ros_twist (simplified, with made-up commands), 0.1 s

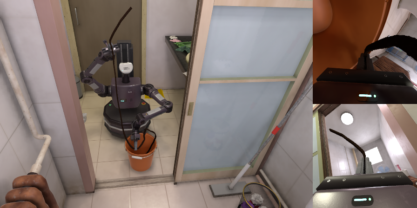R 513 -80 1131, 79 9 61, 28 -93 -23, 4. L 623 60 276, 79 -6 -60, 59 30 75, 4. Camera 1818 22 1556, -82 13 -56, 13 99 4

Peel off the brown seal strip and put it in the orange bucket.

right_twist: {linear: {x: -0.002, y: 0.019, z: -0.040}, angular: {x: -0.02, y: 0.08, z: -0.06}}
right_gripper: {position: 0.000}
left_twist: {linear: {x: -0.006, y: 0.013, z: -0.041}, angular: {x: 0.18, y: -0.03, z: -0.09}}
left_gripper: {position: 0.000}
